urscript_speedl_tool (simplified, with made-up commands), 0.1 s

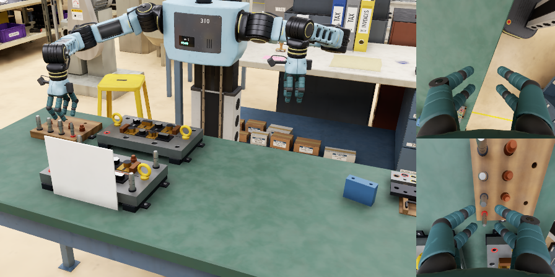R -507 610 1424, 0 100 0, 38 0 92, 31, tips 18 -24 131, 19 23 131, -19 24 131, -19 -23 131. L 284 498 1336, 0 100 0, 7 0 100, 38, tips 19 27 131, 19 -27 131, -19 -27 131, -19 28 131. Base. Camera 717, 1 44 90, 100 -1 0

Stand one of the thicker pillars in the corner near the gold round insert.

right: speedl(in_tool([0.006, -0.009, 0.056, 0.00, 0.00, 0.00]), a=5)
right: rq_move(186)
right: set_thumb([0.000, 0.000, 0.000])
right: set_index([0.000, 0.000, 0.000])
right: set_middle([0.000, 0.000, 0.000])
right: set_ring([0.000, 0.000, 0.000])
left: speedl(in_tool([0.000, 0.000, 0.000, 0.00, 0.00, 0.00]), a=5)
left: rq_move(167)
left: set_thumb([0.000, 0.000, 0.000])
left: set_index([0.000, 0.000, 0.000])
left: set_middle([0.000, 0.000, 0.000])
left: set_ring([0.000, 0.000, 0.000])
set_base([0.000, 0.000, 0.00])
